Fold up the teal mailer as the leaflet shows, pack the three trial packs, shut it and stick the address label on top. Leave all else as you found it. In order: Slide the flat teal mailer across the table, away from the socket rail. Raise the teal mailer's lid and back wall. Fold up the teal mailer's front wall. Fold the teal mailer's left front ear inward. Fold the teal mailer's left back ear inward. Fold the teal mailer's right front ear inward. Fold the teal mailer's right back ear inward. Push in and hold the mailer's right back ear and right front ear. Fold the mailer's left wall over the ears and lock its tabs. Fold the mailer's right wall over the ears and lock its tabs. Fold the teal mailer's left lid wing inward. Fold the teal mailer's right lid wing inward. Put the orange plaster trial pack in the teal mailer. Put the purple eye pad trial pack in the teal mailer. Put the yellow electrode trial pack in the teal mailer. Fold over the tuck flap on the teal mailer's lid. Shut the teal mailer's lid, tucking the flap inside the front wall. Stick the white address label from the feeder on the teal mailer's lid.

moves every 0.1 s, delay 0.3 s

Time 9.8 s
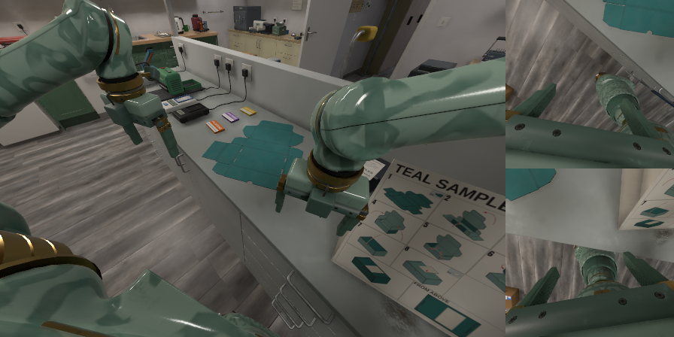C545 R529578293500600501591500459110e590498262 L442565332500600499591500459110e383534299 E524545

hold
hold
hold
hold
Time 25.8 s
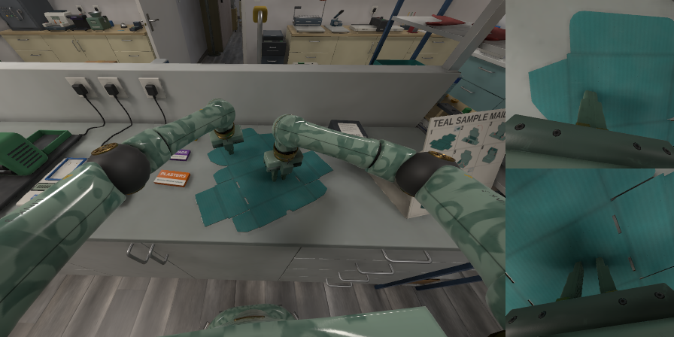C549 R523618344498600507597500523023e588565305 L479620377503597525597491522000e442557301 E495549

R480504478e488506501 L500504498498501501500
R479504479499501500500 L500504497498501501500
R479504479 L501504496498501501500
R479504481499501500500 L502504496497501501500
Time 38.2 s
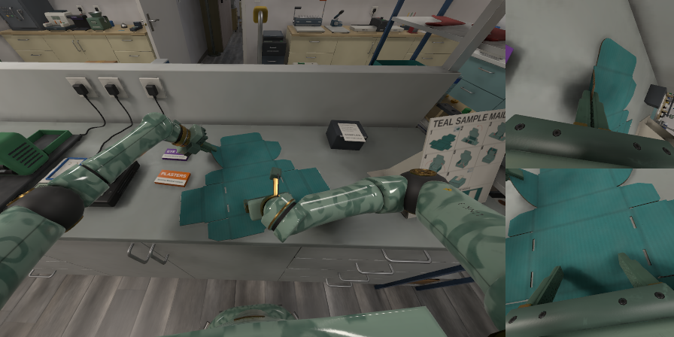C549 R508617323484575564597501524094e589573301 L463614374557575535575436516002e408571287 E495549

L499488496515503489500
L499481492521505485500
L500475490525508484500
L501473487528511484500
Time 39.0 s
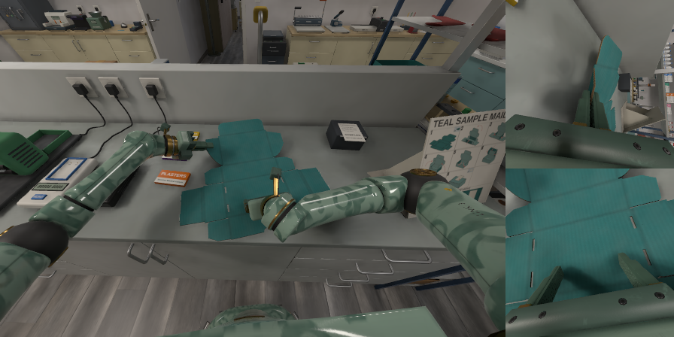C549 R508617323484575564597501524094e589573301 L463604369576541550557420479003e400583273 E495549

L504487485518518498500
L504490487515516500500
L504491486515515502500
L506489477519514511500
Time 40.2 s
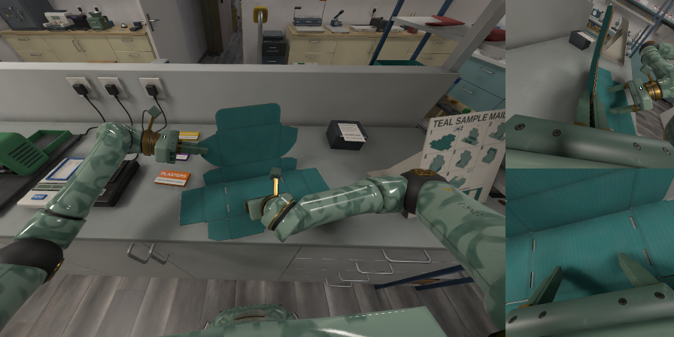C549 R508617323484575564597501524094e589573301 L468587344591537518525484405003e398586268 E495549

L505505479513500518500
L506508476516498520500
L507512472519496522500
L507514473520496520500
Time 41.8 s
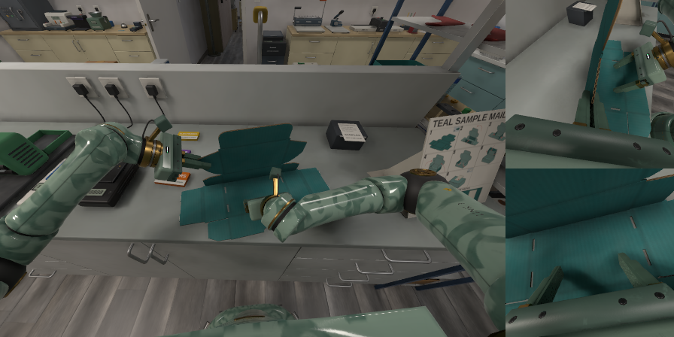C549 R508617323484575564597501524094e589573301 L470588333576558528524514404003e390582263 E495549

L494501525484498480500
L496500517490498487500
hold
hold
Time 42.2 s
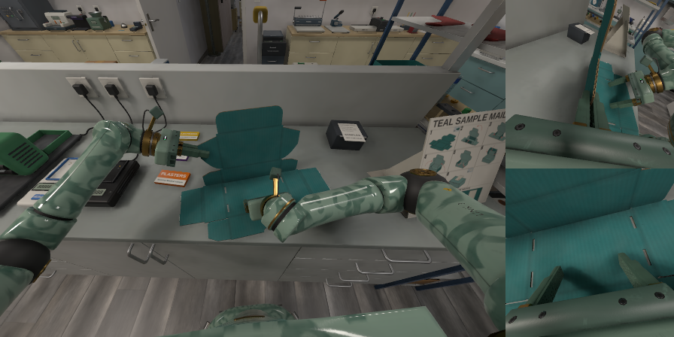C549 R508617323484575564597501524094e589573301 L468587343591538517524484404003e396584268 E495549

hold
L500500501500500500500
hold
hold
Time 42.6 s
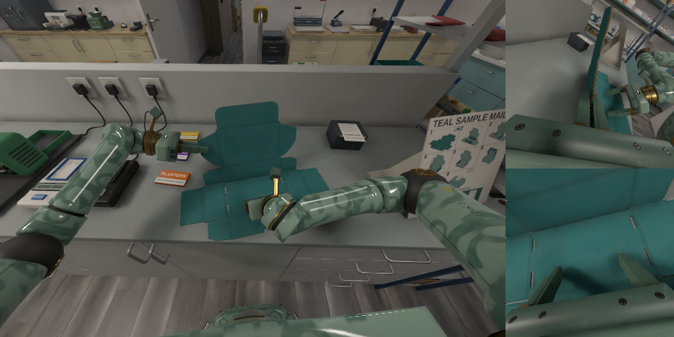C549 R508617323484575564597501524094e589573301 L467588347594529515523473407003e399585270 E495549

hold
L500500501500500500517
hold
hold
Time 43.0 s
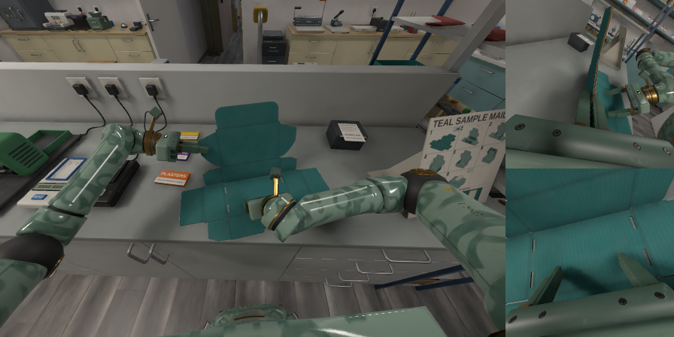C549 R508617323484575564597501524094e589573301 L467588347594529516524473407002e399585270 E495549

hold
L499501500499501500516
L492498500499500499500
L483495497
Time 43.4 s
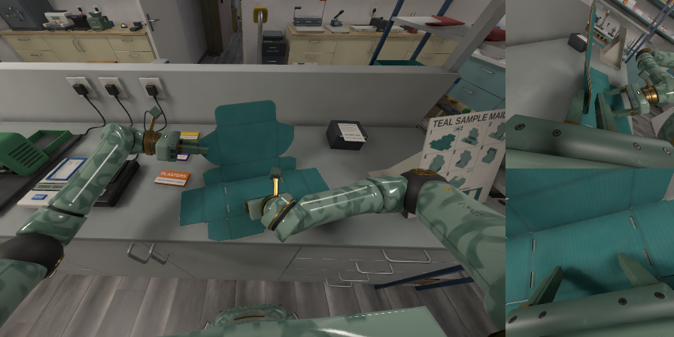C549 R508617323484575564597501524094e589573301 L467587347594529516524474407020e398585270 E495549

L477495482500500502500
R500511499 L479497466499502506500
R500506499 L498506454499503516500
R501499501496499498497 L519516449498504525493
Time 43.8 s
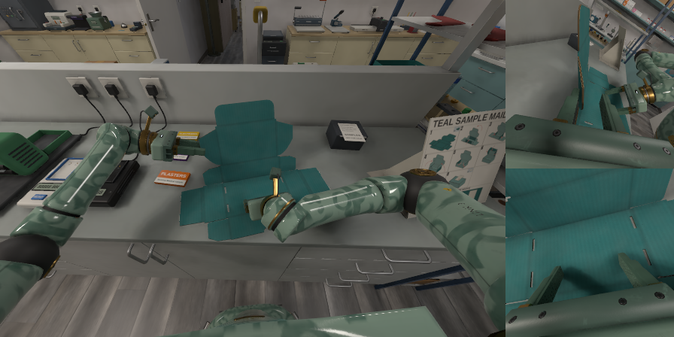C549 R508617323484575564597501524094e589573301 L464586346595528516524473407036e396584268 E495549

R503494509490499497500 L530520446498505530500
R507490518485500496494 L532520445498505531489
R508488522482500495500 L534521449497505531500
R508488523481500495496 L536521453497505530491
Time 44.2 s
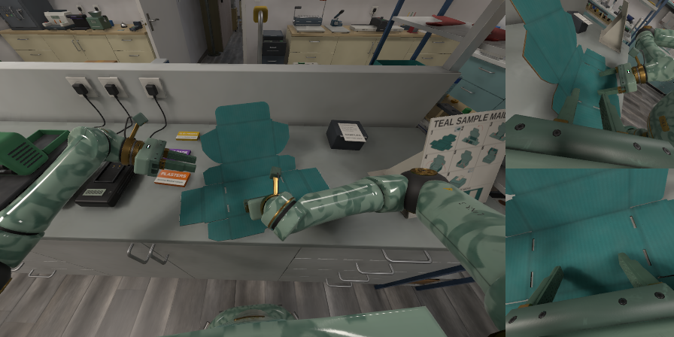C549 R508617323484577562597500524093e589573300 L463589328587548512526477406028e386580258 E495549

R508491524481500496500 L541522461498505530500e541491554
R508495523482500496496 L545523468498505531493e559488563
R507505517482500496500 L547523472498505531500e575480564
R506513510483500496497 L544523475498505530500e582474554
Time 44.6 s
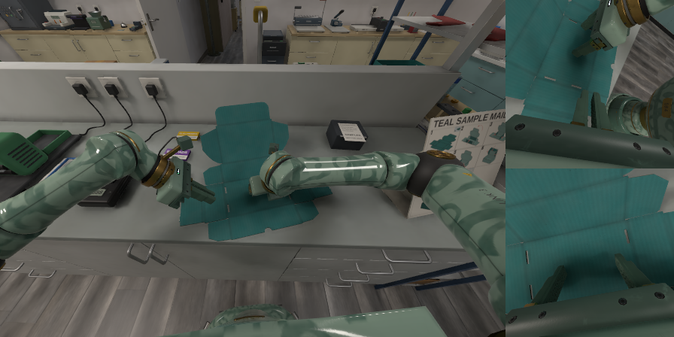C549 R511612331490590542597500524083e589563305 L477597307558582504528485405007e387573267 E495549

R503515504489500498500 L537527479499504523500e573485533
R501512501 L528531484500502515500e555501514
R499510499 L516529490500501507500e530513501
R499508499 L507523495499500502500
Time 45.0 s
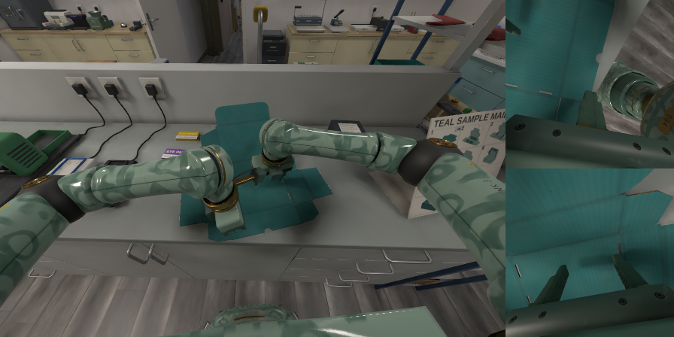C549 R514614339496599516597500524076e585559307 L497607294517599499526494403000e417566293 E495549

R500508500 L502514498
R500509500 L501508499
R500510500 L500505501
L500505501
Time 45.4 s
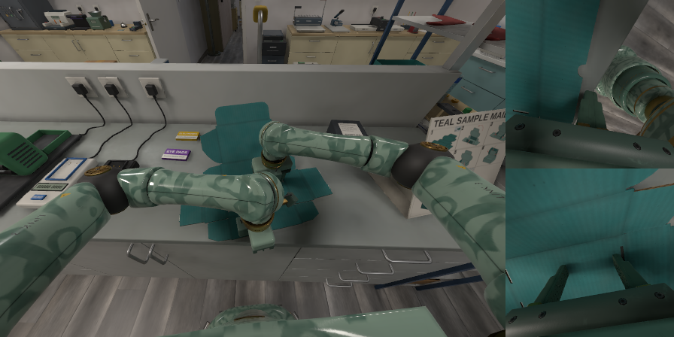C549 R514618339496599513597501524076e584561307 L505619290502600498524498403000e432568296 E495549

L500506501
hold
hold
R500512500 L499503504
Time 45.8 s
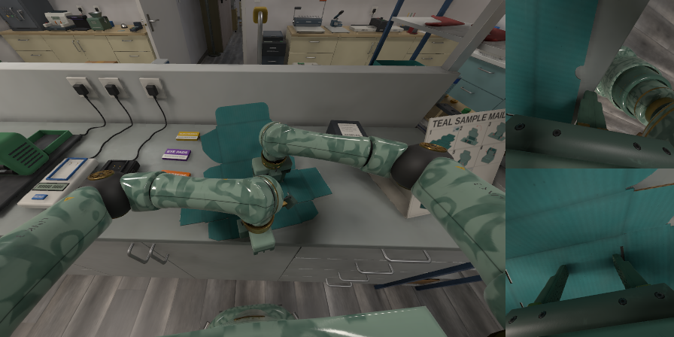C549 R514618340496599513597501524076e584562307 L505621290502600498524498403000e432570296 E495549

R500513500 L498500506
L498500510
L498500510
hold
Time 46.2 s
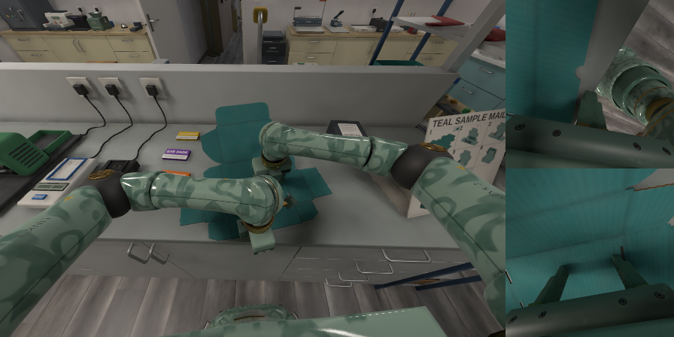C549 R514618340496599514597501524076e584562308 L505621291502600498524498403000e432570296 E495549

hold
L499500504
L499499504
L499496505
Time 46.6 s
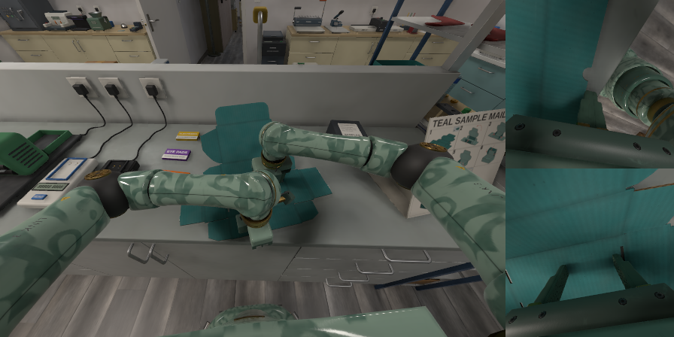C549 R514618340496599513597501524076e584562308 L504621293502600498524497403000e431570296 E495549

L499492505
L499488506
L498485508
L498482510502500499500
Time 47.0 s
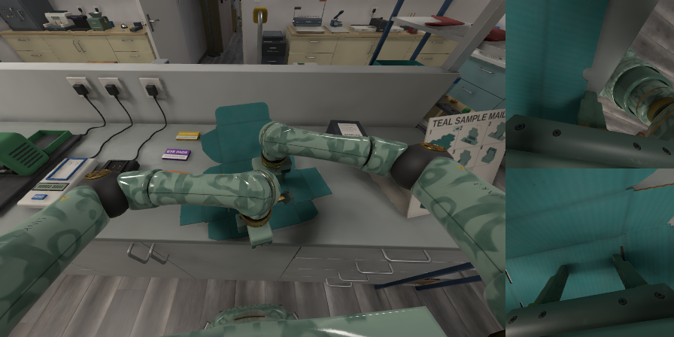C549 R514618340496599513597501524076e584562308 L504620293502600497524497403000e431568296 E495549

L497479513502500497500e493490502
L497480517502500496500
L496482520502499496500
L495487525503499496500
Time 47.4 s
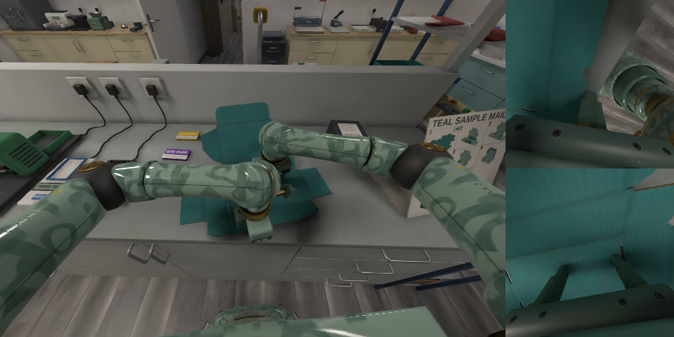C549 R514618340496599514597501524076e584562308 L504615295503600497524497403000e430565298 E495549

L493493528503500496500
L490499530504500495500
L485506531506499494500
L482509529507499493500e477522485
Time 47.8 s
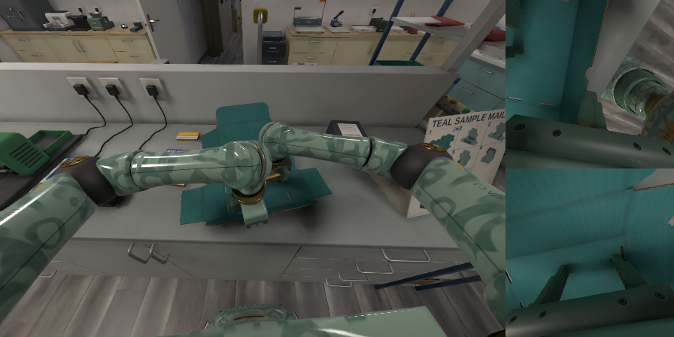C548 R514618340496599514597501524076e584562308 L502607301509600498524496403000e426562298 E495549

R501513499 L481511526507500493500
L482515523507500494500
L483518519506500495500
L485520514504500497500
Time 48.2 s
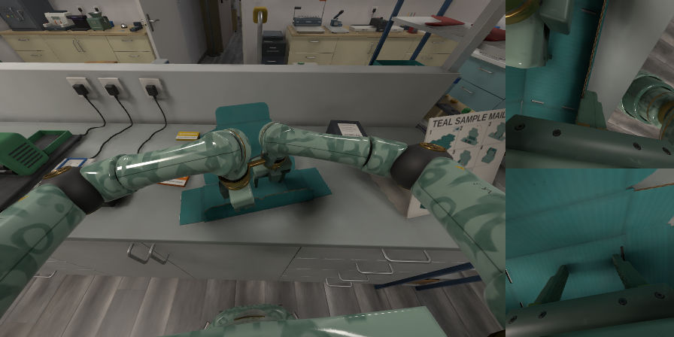C549 R513618340496599514597501524076e584562307 L496608313519598506524502403000e416569292 E495549

L486521511503499499500
L487518508
L488514506
L494504501498498505500
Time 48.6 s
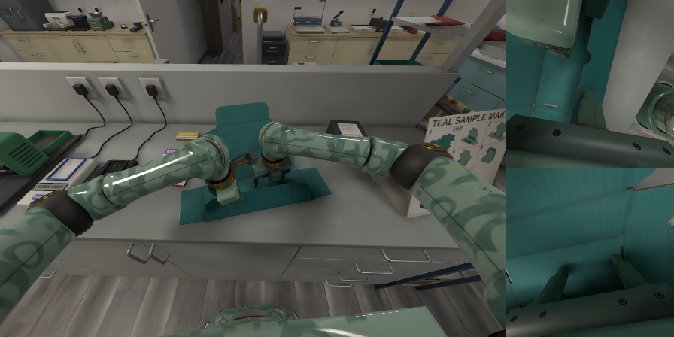C548 R513618340496599514597501524076e584562308 L492613318527596512523506403000e411575287 E495549

L501493496497498507500
L510485488495499508500
L518482480493500509500
L522486471492500509500
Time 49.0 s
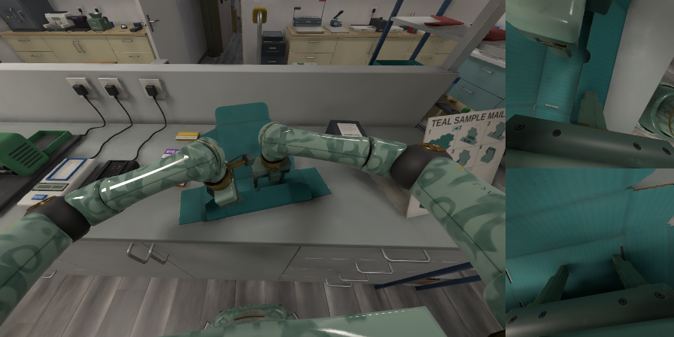C549 R513618340496599514597501524076e584562308 L491613319527595513524507403000e410576286 E495549

L522490467492500508500e530479517
L513495478495500506500
L505498492
hold
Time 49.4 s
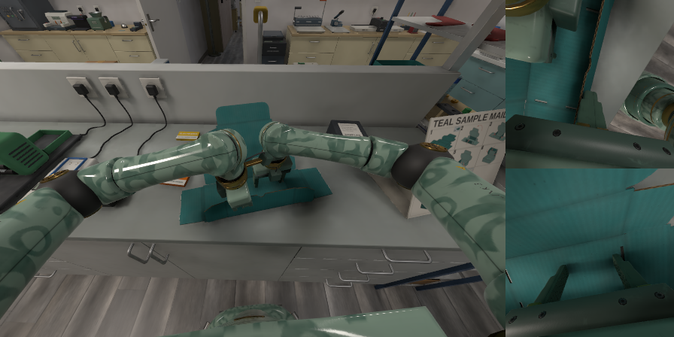C549 R514618340496599514597501524076e584561307 L499606308514599504524500403000e423564296 E495549

hold
hold
hold
hold
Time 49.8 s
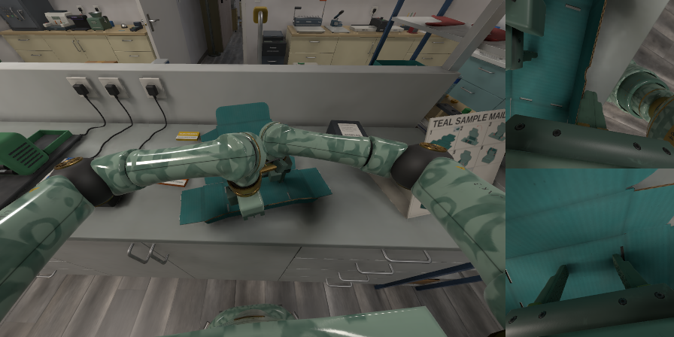C549 R514618340496599514597501524076e584562307 L502606304510599501524498403000e425562297 E495549

hold
hold
hold
hold
